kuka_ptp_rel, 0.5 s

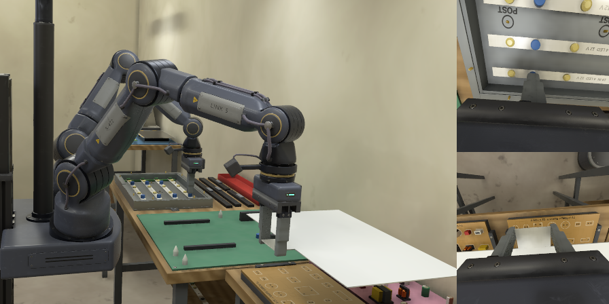R joints 45 29 -12 55 -6 80 -54, 357 -662 148, 0 0 -100, 0 100 0, 59. L joints 8 32 8 101 -31 52 18, 469 241 34, 0 0 -100, 2 100 0, 0. Torso joints 444. Base. Camera -70 -1522 465, 35 92 -15, 94 -35 6

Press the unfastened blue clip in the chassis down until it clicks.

R: PTP_REL {A1 -0.16, A2 0.09, A3 -0.02, A4 -0.15, A5 -0.09, A6 0.11, A7 0.16}
R: GRIP(49.5)
L: PTP_REL {A1 0.26, A2 1.33, A3 -0.46, A4 -0.02, A5 -0.49, A6 -1.35, A7 0.16}
